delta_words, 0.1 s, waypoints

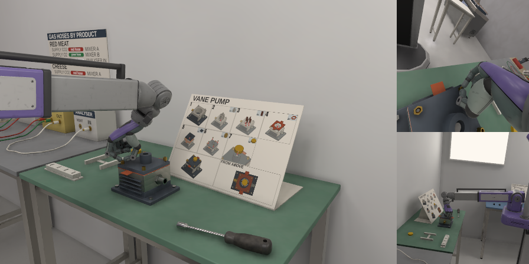R -228 321 891, 1 100 0, -100 1 1, 0, tips 16 38 104, 20 55 103, 6 33 79, -8 29 71, -16 30 62. Base. Camera 1235, 0 25 97, 100 1 0

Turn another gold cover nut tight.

R right 1 down 2 near 2 cw 44 tipleft 1t504522483i504481484m500499495r500499495l500500497 B500500500
